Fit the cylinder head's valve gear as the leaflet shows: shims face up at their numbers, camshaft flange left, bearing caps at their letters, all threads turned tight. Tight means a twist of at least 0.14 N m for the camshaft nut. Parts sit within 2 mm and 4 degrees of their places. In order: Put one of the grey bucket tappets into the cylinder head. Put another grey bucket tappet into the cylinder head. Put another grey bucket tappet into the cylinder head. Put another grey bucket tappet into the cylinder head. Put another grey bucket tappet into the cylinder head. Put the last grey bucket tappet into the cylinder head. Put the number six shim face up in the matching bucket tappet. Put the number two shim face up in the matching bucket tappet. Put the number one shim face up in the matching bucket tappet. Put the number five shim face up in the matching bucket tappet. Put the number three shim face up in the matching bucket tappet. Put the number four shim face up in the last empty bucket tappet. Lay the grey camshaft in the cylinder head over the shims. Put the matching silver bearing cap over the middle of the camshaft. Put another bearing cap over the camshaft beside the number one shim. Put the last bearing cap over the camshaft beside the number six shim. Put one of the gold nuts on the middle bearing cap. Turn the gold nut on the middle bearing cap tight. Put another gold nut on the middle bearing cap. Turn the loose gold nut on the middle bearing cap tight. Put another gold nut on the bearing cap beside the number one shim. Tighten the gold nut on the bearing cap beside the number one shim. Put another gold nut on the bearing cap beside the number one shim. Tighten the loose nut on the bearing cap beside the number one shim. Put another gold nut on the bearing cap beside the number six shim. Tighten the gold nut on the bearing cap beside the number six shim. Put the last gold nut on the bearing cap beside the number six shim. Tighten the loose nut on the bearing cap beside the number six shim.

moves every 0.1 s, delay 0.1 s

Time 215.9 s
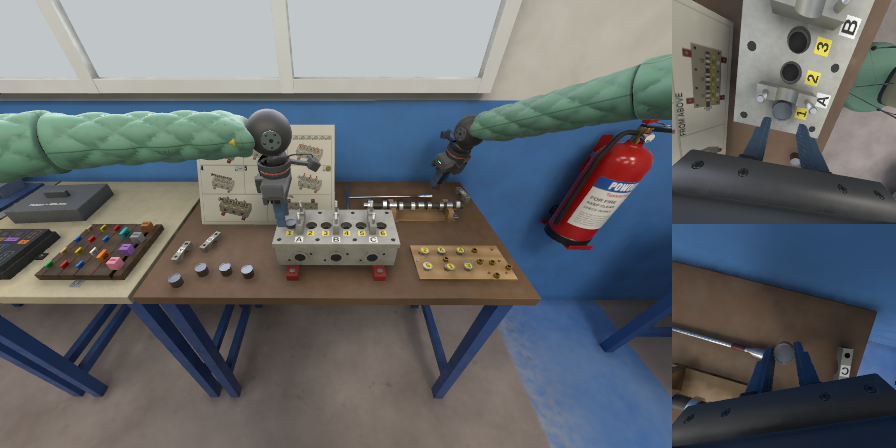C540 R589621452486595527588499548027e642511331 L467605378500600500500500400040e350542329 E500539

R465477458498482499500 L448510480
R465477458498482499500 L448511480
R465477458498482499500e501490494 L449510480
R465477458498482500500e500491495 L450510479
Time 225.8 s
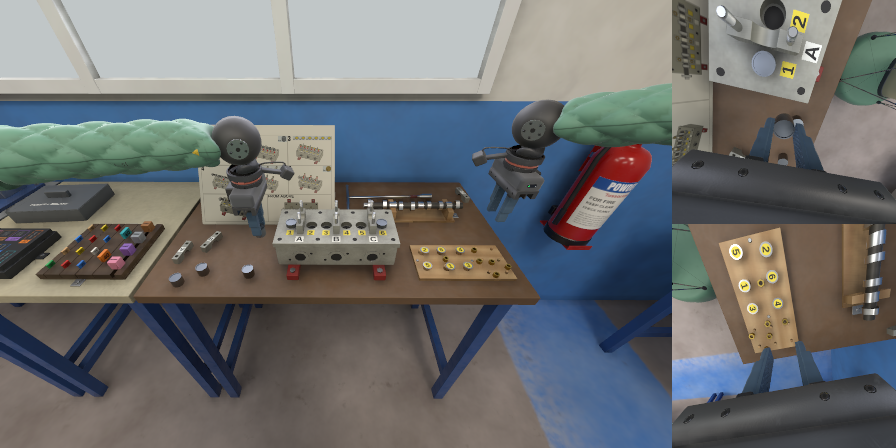C540 R600600379500600500496500600032e677507286 L458603371500600500500500400027e340543320 E500539

L540464513e537480532
L541468513e539481531
L543479513e540488531
L541493513e539498530
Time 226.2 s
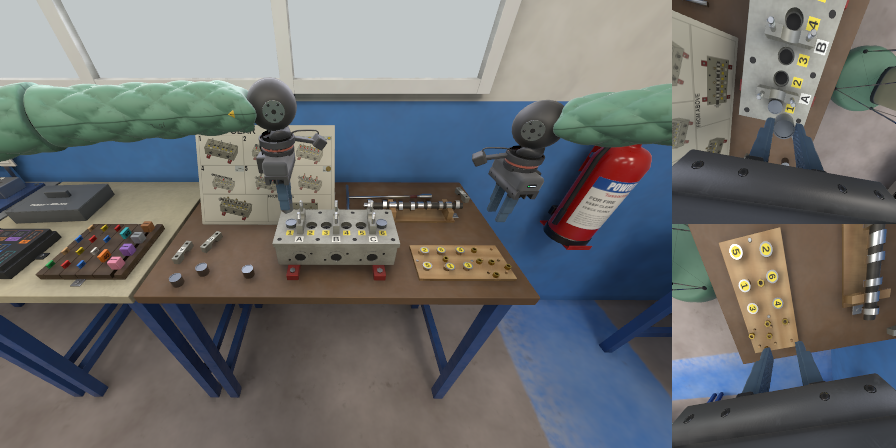C540 R600600379500600500496500600032e677507286 L475590377500600500500500400027e354535333 E500539

L529513509e529507523
L515530504e517516515
L504533501e509518509
L500525499
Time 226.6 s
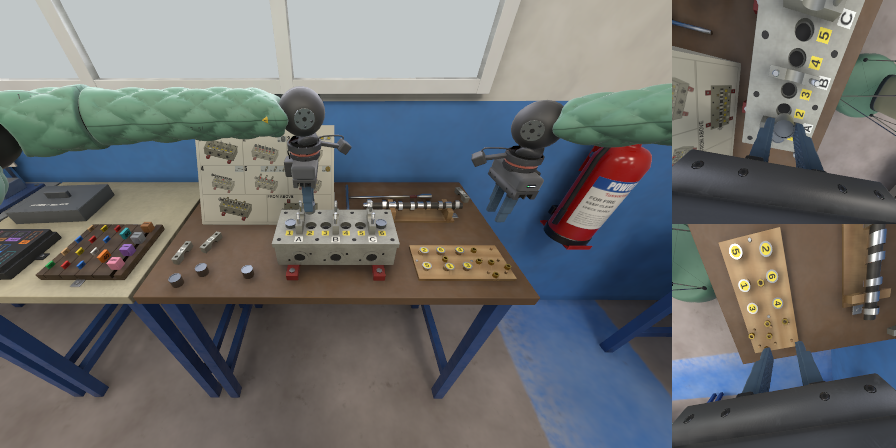C540 R599601379500600500496500600032e676507286 L486597381500600500500500400027e365536341 E500539

L499513498
L499505498
hold
hold
